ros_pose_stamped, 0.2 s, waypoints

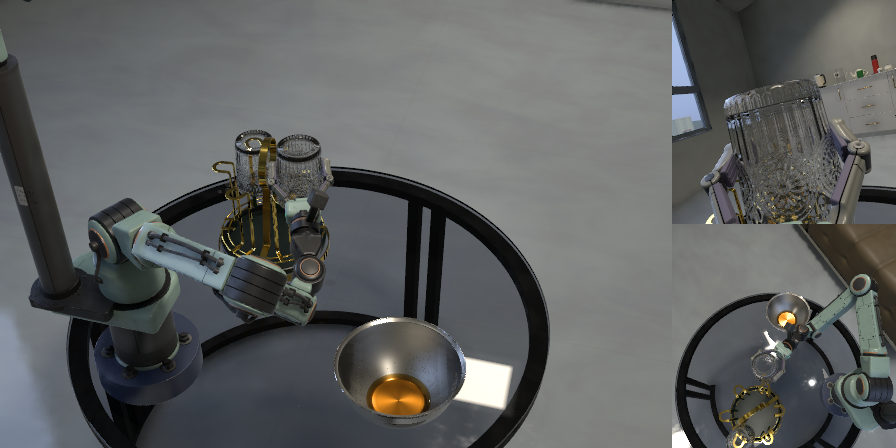R 246 -190 267, 88 34 32, 36 -93 0, 73. Camera -882 -595 1146, 73 22 -64, 28 -96 -2
pose: {position: {x: 0.2461, y: -0.1897, z: 0.2675}, orientation: {x: -0.572, y: -0.107, z: -0.799, w: 0.150}}
gripper: {position: 0.0733}

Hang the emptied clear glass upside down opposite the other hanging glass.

pose: {position: {x: 0.2636, y: -0.1597, z: 0.2565}, orientation: {x: -0.562, y: -0.124, z: -0.799, w: 0.175}}
gripper: {position: 0.0560}
